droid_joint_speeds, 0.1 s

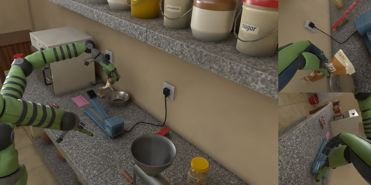R joints -73 48 -24 97 -100 -38 23, 398 384 168, 44 47 -77, -73 69 0, 65, tips 15 1 145, 23 81 144, 6 82 143. L joints -72 -48 -82 73 -46 60 -64, 436 829 208, 17 29 -94, -92 39 -4, 7, tips 14 -31 146, 23 -51 144, 6 -54 145. Torso joints 429. Camera 719 -507 932, -7 86 -51, 99 10 3

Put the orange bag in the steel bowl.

[0.00, 0.00, 0.00, 0.00, 0.00, 0.00, 0.00, 0.45, 0.000, 0.000, 0.000, 0.000, 0.000, 0.000, 0.000, 0.000, 0.000, -0.37, -0.22, -0.29, -0.45, -0.16, -0.15, -0.05, 1.00, 0.000, 0.000, 0.000, 0.000, 0.000, 0.000, 0.000, 0.000, 0.000, 0.000]
